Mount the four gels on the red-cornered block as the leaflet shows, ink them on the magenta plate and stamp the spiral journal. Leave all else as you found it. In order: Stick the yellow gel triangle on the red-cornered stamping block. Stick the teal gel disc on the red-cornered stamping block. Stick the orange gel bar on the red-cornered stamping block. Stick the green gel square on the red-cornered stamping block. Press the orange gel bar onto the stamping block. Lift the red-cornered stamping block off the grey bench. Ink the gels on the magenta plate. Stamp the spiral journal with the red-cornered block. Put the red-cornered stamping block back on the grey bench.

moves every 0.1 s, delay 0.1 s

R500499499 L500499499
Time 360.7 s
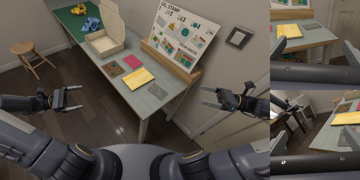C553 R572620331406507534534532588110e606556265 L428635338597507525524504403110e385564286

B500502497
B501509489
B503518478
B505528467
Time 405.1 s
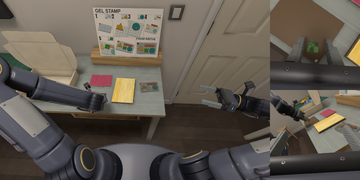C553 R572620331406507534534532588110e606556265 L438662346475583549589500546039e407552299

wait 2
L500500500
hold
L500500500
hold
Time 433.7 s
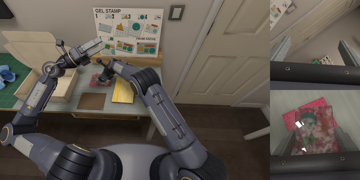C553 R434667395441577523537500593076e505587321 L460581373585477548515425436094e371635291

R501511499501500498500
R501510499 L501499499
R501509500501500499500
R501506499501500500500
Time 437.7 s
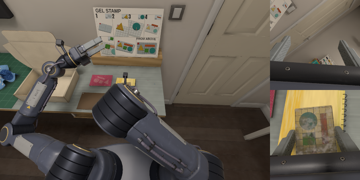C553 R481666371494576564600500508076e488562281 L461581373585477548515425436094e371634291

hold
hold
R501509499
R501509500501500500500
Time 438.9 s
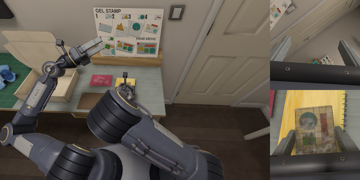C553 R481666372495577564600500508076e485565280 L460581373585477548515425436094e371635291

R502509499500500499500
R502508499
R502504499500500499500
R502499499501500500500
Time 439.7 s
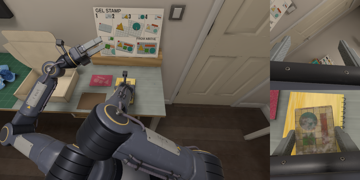C553 R481661371494576565600501508076e480568272 L461581373585477548515425436094e372634291

R510482502504501513500 L513513501497503501500
R511487502505501515500 L513516501497503501500
R508488503507501517500 L513517501497504501500
R510488505507501519500 L515518501496504501500
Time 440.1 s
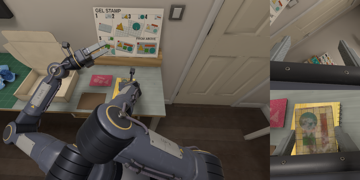C553 R483655371483571568598516508076e481565270 L464586373587479546514423438094e372636292

R511488505507501520500 L517518502496504501500
R512488504507502519500 L516519501496504501500
R512488503507502519500e496513514 L516519501496505501500
R512487503507501519500e499511518 L515519501496505501500
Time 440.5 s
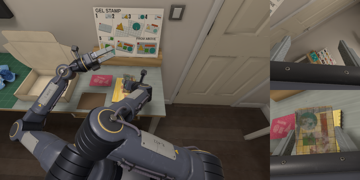C553 R487650373467557575591541509076e477572272 L470594374589482541511419442094e375639295

R513487503507501520500 L515518501496504501500
R513487504507501520500 L516519501496504501500
R511489503506501517500 L514515501497503501500
R510494501504501512500e519489525 L510512501497503500500
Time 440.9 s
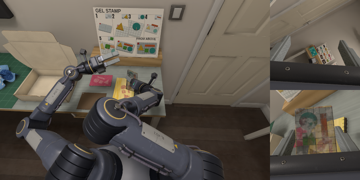C553 R493645375454536581575565513076e478575280 L477603375592486536508416446094e378642298

R508496500503501510500e551459537 L508509500498502500500
R507496500503501510500e587442551 L508509500498502500500
R508489502504500513500e595454551 L511512500497503501500
R510485502506500515500e566483539 L513515501497504501500
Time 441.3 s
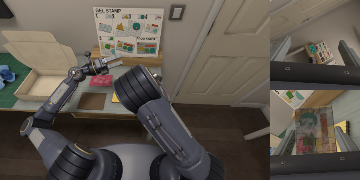C553 R496644376452526583566574515076e498561295 L480606376593487534507414449094e380644300

R511485502507500518500e537503530 L514517501497504501500
R512487502507500519500 L515519501496504501500
R514488502506500519500 L516519501496504501500
R515487502506501520500 L516518501496504501500
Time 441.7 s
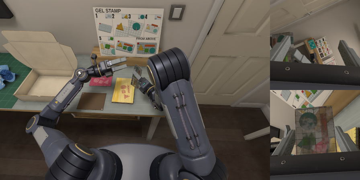C553 R500637377448504585544587523076e517559308 L486614377595490529505412453094e383647303

R515487502507501520500e527515524 L516518501496505501500
R515487502507501519500e536515524 L515518501496505501500
R516488503507501519500e543515524 L515519501496504501500
R515487502507501519500e544517521 L515518501496504501500
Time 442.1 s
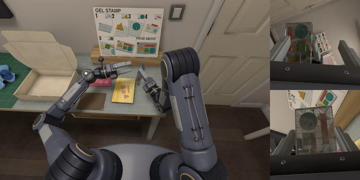C553 R506632378451483586520593530076e528564317 L492622377597492523503409458094e387650306

R514488501506501518500e540517517 L513517501496504501500
R511491501505501514500e533514512 L511513501497503500500
R506494500503500508500e520510507 L506506499
Re509505503 L503502499
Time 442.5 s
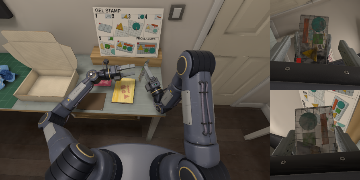C553 R511629379458467584501593537076e544570324 L496628378598494519501407462094e390652309

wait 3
R501499499
hold
R500500499 L500499499
hold
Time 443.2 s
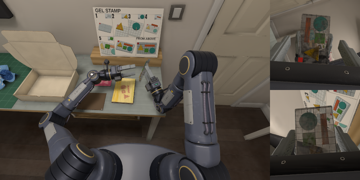C553 R511628379459465584498593538076e547571325 L497629378598494519501407463094e391653309

hold
hold
L505501496500501501500
L511502494
L518503491500501500500
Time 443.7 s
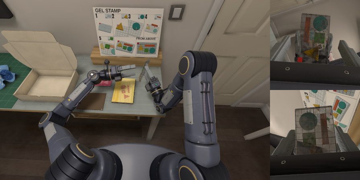C553 R511628379459465584498593538076e546572325 L497629378598494518501407463094e391652309

L520504490500501500500
L518503490
L515502492
L512502494
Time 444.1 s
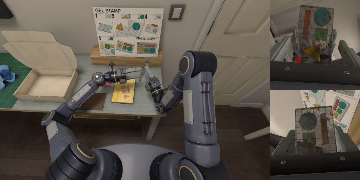C553 R511628379459465584498593538076e546572325 L505631374598495517501407463094e393653311

L508501496
hold
L502499499
L501499499
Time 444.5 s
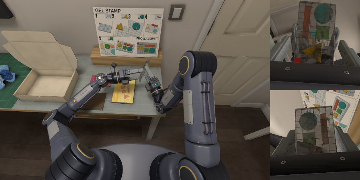C553 R511628379459465584498593538076e546572325 L507631373598495517501407463094e394653312

hold
L500500499500500500460
L500500499500500500460
L500499499500500500460
hold
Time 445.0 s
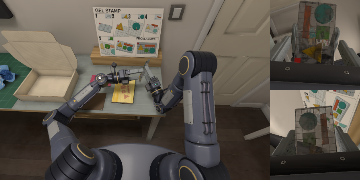C553 R511628379459465584498593538076e546572325 L508631373598495517501407463093e394653312

L501499499500500500460
L501500499500500500490
L501499499500500500490
L500499499500500500490
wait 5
R501499499500500500516
hold
hold
hold
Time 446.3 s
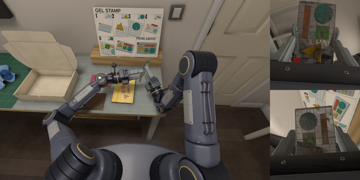C553 R511628379459465584499593538076e546571325 L508631373598494517501407463075e394653312

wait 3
L501499499
hold
hold
R506500496e510502501
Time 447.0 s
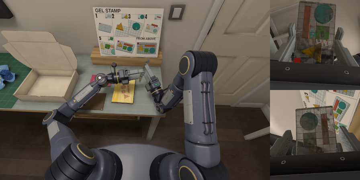C553 R511628379459465584499593538092e547571325 L508631373598495517501407463075e394653312

R513502493e522504502 L501499499501500500500
R524503489e535506502 L501500499502501502500
R532502486e543507499 L502502499504502504500
R536500484501499500500e548505494 L504506499507504507500
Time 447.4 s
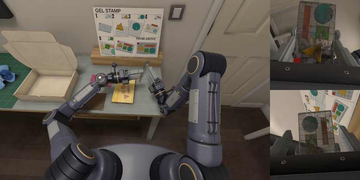C553 R518630376459465584499593537092e554573325 L508632373599496516503408462075e394653312

R537499484e549504490 L505510499510506510500
R536498485e547502486 L506511500512507512500
R535497485e546501482 L505511500512508513500
R535497484e545501479 L505512500513508513500
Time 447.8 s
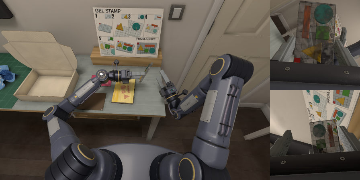C553 R530630371458465584498593538092e573574321 L509635373599506509510414450075e395649316

R533497485e541500477 L505512500513508513500
R529497487e530499481 L505512500513508513500
R523498490 L505512500513508513500
R513498494 L504512501512507513500
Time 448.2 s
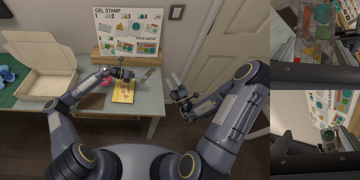C553 R545628365458465584498593538092e589574313 L511641374596526500519429432075e397641322

R506499497 L504513501513507513500
L503512501513507513500
L503512501513508513500
L503512502512508513500
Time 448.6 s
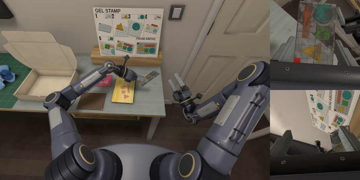C553 R547628364458465584498592538092e591573311 L513647374590544496523447419075e400633326

L503511502512508513500
L503511502513507513500
L503511502513507513500
L503512502513508513500
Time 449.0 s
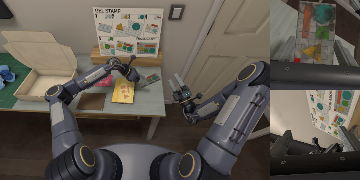C553 R547628364458465584498592538092e591573311 L514652376579561496522466408075e405626331

L503511502513508513500
L503511502513508513500
L502511502512507513500
L501513503511506512500
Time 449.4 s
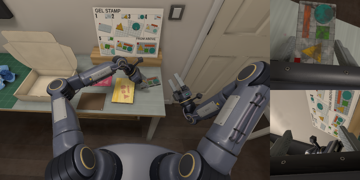C553 R547628364458465584498592538092e591573311 L516657377566575500515487402075e410618334

L501515502509505509500
L501519501506504506500
L500521500
L500519500
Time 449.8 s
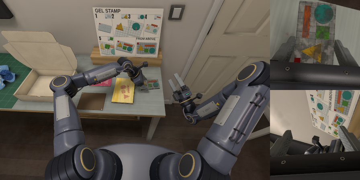C553 R547628364458465584498592538092e591573311 L516663378558582505509499400075e414615336

L500514499
L500508499
L499504499
hold
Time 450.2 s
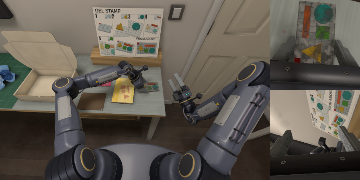C553 R547628364458465584498592538092e591573311 L516670378557582505509499400075e415618336

hold
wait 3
R498499499 L499500499
hold
L498500499
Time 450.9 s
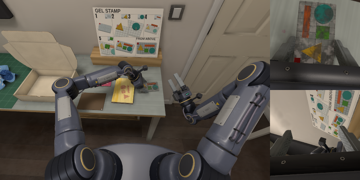C553 R547628364458465584498592538092e591573311 L516670378558582505509500400075e414618336

hold
hold
L499500499500500501515
hold
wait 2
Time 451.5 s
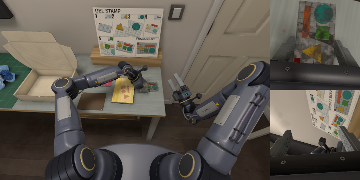C553 R547628364458465584498592538092e591573311 L516670378558582505509500400075e414618336

L500500499
hold
hold
hold
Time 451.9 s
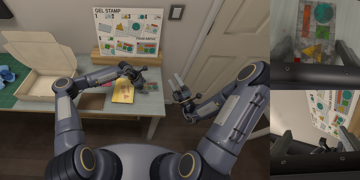C553 R547628364458465584498592538092e591573311 L516671378557582505509500400090e414618336

hold
L500496499
L499491499
L498482499
L495473499
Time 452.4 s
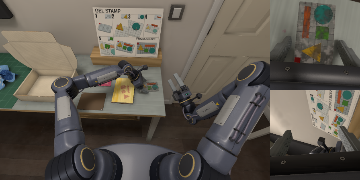C553 R547628364458465584498592538092e591573311 L516669378557582505509500400090e414617336

L491464498
L486458497
L483455497
L482455498
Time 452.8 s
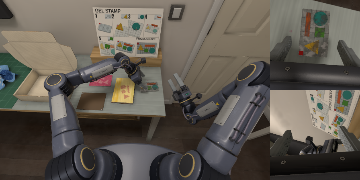C553 R547628364458465584498592538092e591573311 L512654377557582505509500400090e412610335

L487467498
L491477498
L496489498
hold
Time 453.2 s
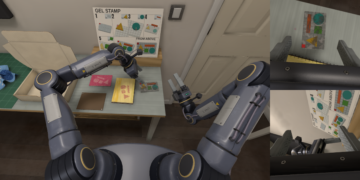C553 R547628364458465584498592538092e591573311 L507641377557582505509500400090e408602332

hold
hold
hold
hold
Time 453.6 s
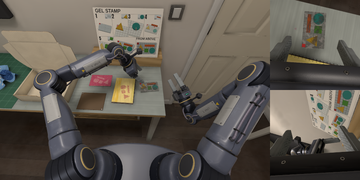C553 R547628364458465584498592538092e591573311 L507641377557582505509500400090e408602332

hold
hold
hold
hold
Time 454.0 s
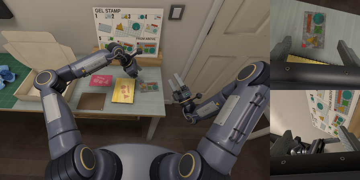C553 R547628364458465584498592538092e591573311 L507641377557582505509500400090e408602332

done
